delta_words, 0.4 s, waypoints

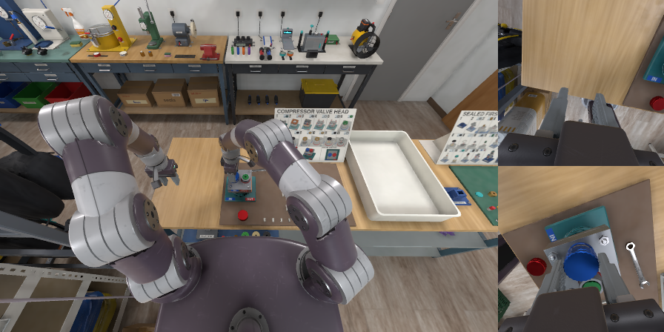R -68 707 445, 0 100 0, 16 0 99, 49. L -316 646 373, 0 100 2, 100 0 4, 37. Base. Head 0 55. Camera 861, 0 82 57, 100 0 0

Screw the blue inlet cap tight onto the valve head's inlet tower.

R near 1 tipnear 1 cw 51 close 8 L right 0 tipaway 0 B500500500 E500500
